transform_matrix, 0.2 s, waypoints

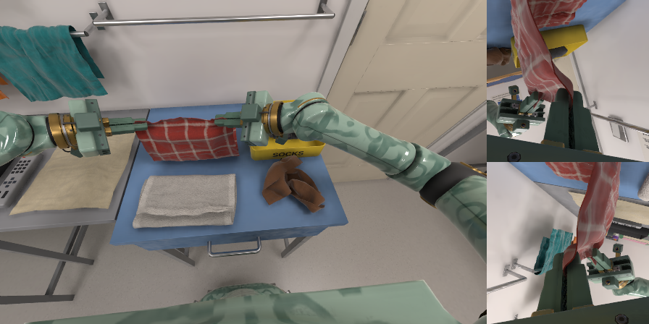R 517 18 969, 40 86 -33, -86 22 -47, 2. L 522 210 967, 41 -85 -34, 85 22 48, 2. Base. Head -5 55. Camera 172 -6 1282, 57 -5 -82, -9 -100 0
right matrix: 0.334 -0.855 0.396 0.517 -0.466 0.215 0.858 0.018 -0.820 -0.471 -0.326 0.969; gripper: 0.002
left matrix: 0.332 0.849 0.410 0.522 0.482 0.221 -0.848 0.210 -0.811 0.479 -0.336 0.967; gripper: 0.002
base: 0.000 0.000 0.000
head: -0.087 0.961

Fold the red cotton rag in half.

right matrix: 0.332 -0.855 0.398 0.517 -0.472 0.214 0.855 0.016 -0.817 -0.471 -0.333 0.969; gripper: 0.000
left matrix: 0.330 0.849 0.413 0.521 0.488 0.222 -0.844 0.212 -0.808 0.480 -0.341 0.967; gripper: 0.000
